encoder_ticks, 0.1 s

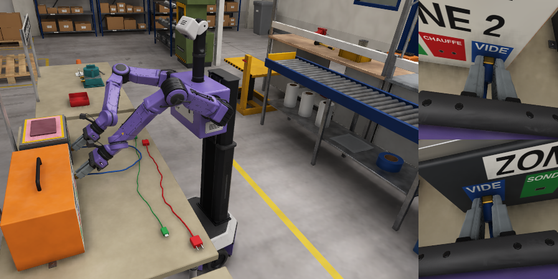R joints 102 28 62 97 -120 -73 -61, 655 -115 65, 80 -11 -60, -13 -99 0, 17. L joints 127 6 20 93 23 26 130, 688 124 68, 81 -12 -57, -15 -99 0, 17. Torso joints 714. Base. Camera 829 1310 871, -48 -72 -49, -84 53 5
3211,2368,2752,3148,686,1215,1358,17,3491,2111,2281,3105,2309,2346,3522,17,714,0,0,2048

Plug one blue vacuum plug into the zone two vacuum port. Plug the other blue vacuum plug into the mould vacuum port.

3200,2363,2756,3125,667,1225,1354,0,3471,2111,2285,3075,2297,2342,3522,0,715,0,0,2048
